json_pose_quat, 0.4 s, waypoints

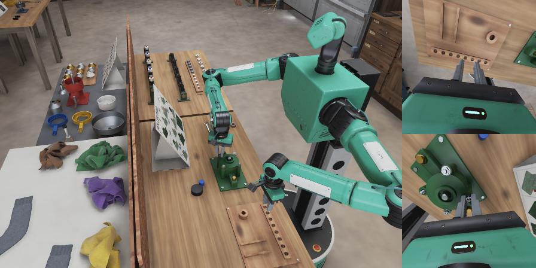R 487 -21 99, 0 0 -100, 89 -46 0, 12. L 402 358 157, -1 0 -100, 5 -100 0, 24. Base. Camera 818 1016 1083, -17 -76 -62, -98 22 1
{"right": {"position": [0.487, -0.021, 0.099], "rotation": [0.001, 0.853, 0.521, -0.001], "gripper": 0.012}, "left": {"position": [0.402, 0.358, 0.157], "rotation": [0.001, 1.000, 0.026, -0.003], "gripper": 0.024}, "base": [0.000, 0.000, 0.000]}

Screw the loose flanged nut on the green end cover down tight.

{"right": {"rotation": [0.001, 0.991, 0.137, -0.003], "gripper": 0.000}, "left": {"position": [0.403, 0.358, 0.157]}}
